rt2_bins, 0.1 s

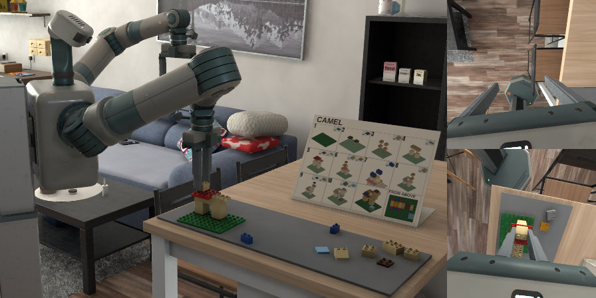R 403 -241 1002, 0 0 -100, 87 49 0, 30. L 518 268 1204, 0 0 -100, 58 -82 0, 128. Base. Camera -225 -1763 1546, 40 88 -26, 91 -41 1

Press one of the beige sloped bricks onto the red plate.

0 128 128 126 128 128 128 214 128 128 128 128 128 128 0 128 128 128
